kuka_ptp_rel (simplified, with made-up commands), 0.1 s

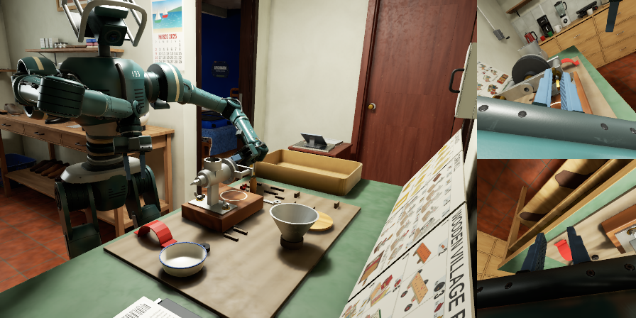R joints 91 6 -105 135 -111 97 -31, 258 -27 126, 34 -12 -93, 33 94 0, 33. L joints 22 72 -51 97 -7 61 -159, 392 228 150, 16 -99 0, -75 -13 -64, 14. Torso joints 466. Base. Camera 1147 -465 450, -68 68 -27, 70 71 3

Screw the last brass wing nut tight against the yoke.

R: PTP_REL {A1 0.00, A2 -0.02, A3 0.01, A4 0.03, A5 0.01, A6 0.02, A7 0.05}
L: PTP_REL {A1 -0.03, A2 0.07, A3 0.03, A4 0.09, A5 -0.04, A6 -0.07, A7 -0.07}
L: GRIP(31.7)
